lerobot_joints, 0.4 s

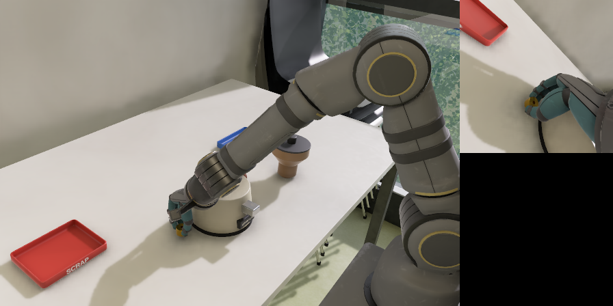R joints -22 21 -1 121 -70 24 103, 486 100 764, 0 0 -100, 94 -34 0, 16, tips 13 26 104, 20 54 105, 5 55 104. Torso joints 421. Base. Camera 27 594 1334, 50 -71 -50, -79 -61 6
{"j1.pos": -21.7, "j2.pos": 21.0, "j3.pos": -0.8, "j4.pos": 120.6, "j5.pos": -70.1, "j6.pos": 24.3, "j7.pos": 103.0, "grip.pos": 20, "thumb_x.pos": 13.3, "thumb_y.pos": 26.2, "thumb_z.pos": 103.6, "index_x.pos": 19.7, "index_y.pos": 54.1, "index_z.pos": 104.9, "middle_x.pos": 5.5, "middle_y.pos": 55.2, "middle_z.pos": 104.3, "t1.pos": 420.8, "forward.pos": 0.0, "left.pos": 0.0, "turn_left.pos": 0.0}

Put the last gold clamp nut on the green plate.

{"j1.pos": -21.0, "j2.pos": 19.8, "j3.pos": 0.0, "j4.pos": 120.5, "j5.pos": -67.8, "j6.pos": 25.1, "j7.pos": 100.3, "grip.pos": 1, "thumb_x.pos": 14.3, "thumb_y.pos": 42.3, "thumb_z.pos": 97.8, "index_x.pos": 18.6, "index_y.pos": 46.5, "index_z.pos": 103.0, "middle_x.pos": 4.5, "middle_y.pos": 46.2, "middle_z.pos": 101.4, "t1.pos": 420.9, "forward.pos": 0.0, "left.pos": 0.0, "turn_left.pos": 0.0}
